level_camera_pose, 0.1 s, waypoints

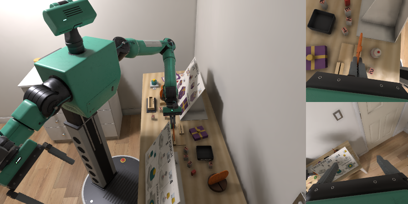R -287 484 291, 73 67 -14, -32 15 -94, 110. L 51 932 900, 1 87 -49, -100 -1 -2, 2. Base. Camera 1034, -5 63 78, 100 8 0
R428621323573567486468515406110 L513733475501587451400499498002 B500500500

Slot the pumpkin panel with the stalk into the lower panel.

R428621322 L523720458505587451401500490000
